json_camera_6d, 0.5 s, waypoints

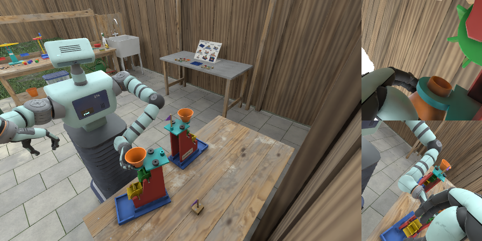R -461 98 577, -6 78 62, 75 -38 54, 34, tips 13 16 104, 20 63 105, 6 62 105. L -187 166 717, 84 -10 -54, 40 -56 73, 62, tips 13 -1 104, 20 -73 106, 5 -79 106. Base. Camera 867, -3 -81 -59
{"right": {"position": [-0.461, 0.098, 0.577], "rotation": [-0.659, -0.498, 0.564, 0.750, -0.379, 0.542], "gripper": 0.034, "thumb": [0.013, 0.016, 0.104], "index": [0.020, 0.063, 0.105], "middle": [0.006, 0.062, 0.105]}, "left": {"position": [-0.187, 0.166, 0.717], "rotation": [0.371, 0.824, 0.428, 0.403, -0.558, 0.725], "gripper": 0.062, "thumb": [0.013, -0.001, 0.104], "index": [0.020, -0.073, 0.106], "middle": [0.005, -0.079, 0.106]}, "base": [0.000, 0.000, 0.000]}

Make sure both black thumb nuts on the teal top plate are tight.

{"right": {"position": [-0.461, 0.098, 0.577], "rotation": [-0.659, -0.498, 0.563, 0.750, -0.379, 0.542], "gripper": 0.034, "thumb": [0.013, 0.016, 0.104], "index": [0.020, 0.063, 0.105], "middle": [0.006, 0.062, 0.105]}, "left": {"position": [-0.187, 0.166, 0.718], "rotation": [0.371, 0.824, 0.428, 0.403, -0.558, 0.726], "gripper": 0.076, "thumb": [0.013, 0.004, 0.104], "index": [0.020, -0.083, 0.106], "middle": [0.005, -0.084, 0.106]}, "base": [0.000, 0.000, 0.000]}
